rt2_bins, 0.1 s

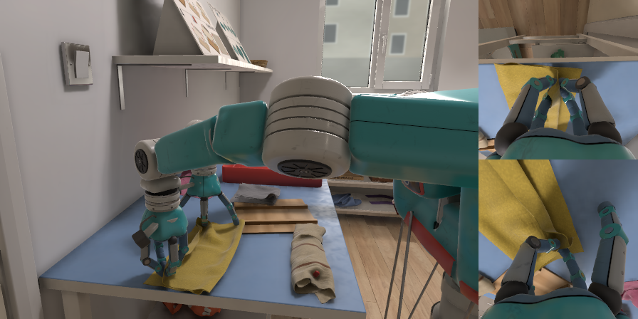R 583 -85 25, 0 0 -100, 20 -98 0, 0, tips 0 -5 119, 75 0 122, 0 8 121, -76 0 122. L 608 119 22, 0 0 -100, 74 67 0, 0, tips 0 7 121, 5 0 120, 0 -6 120, -8 0 121. Base. Camera 405 646 371, 12 -96 -24, -99 -13 0

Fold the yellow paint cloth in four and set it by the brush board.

0 128 128 128 128 128 128 254 128 128 128 128 128 128 128 128 128 128 128 128 128 128 128 128 128 128 255 128 128 128 128 128 128 128 128 128 128 128 128 128 128 128
